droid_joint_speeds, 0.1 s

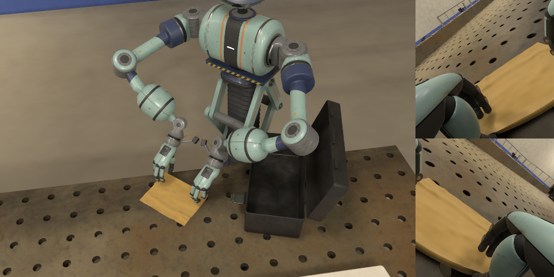R joints 85 19 -124 108 -155 72 -66, 514 -39 26, 12 -3 -99, 99 3 11, 33, tips 15 23 124, 24 71 125, 7 71 125, -10 40 66. L joints 80 37 -121 116 17 -68 112, 502 131 22, 10 -3 -99, -99 -5 -10, 33, tips 15 -23 124, 24 -71 125, 6 -71 125, -10 -40 66. Torso joints 465. Camera 1162 731 1212, -54 -45 -71, -61 79 -4

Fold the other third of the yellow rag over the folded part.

[0.06, 0.03, 0.02, 0.08, 0.05, 0.03, -0.02, 0.65, 0.000, 0.000, 0.000, 0.000, 0.000, 0.000, 0.000, 0.000, 0.000, 0.000, 0.000, 0.000, 0.07, 0.03, 0.03, 0.07, 0.08, -0.04, -0.05, 0.66, 0.000, 0.000, 0.000, 0.000, 0.000, 0.000, 0.000, 0.000, 0.000, 0.000, 0.000, 0.000, 0.000]
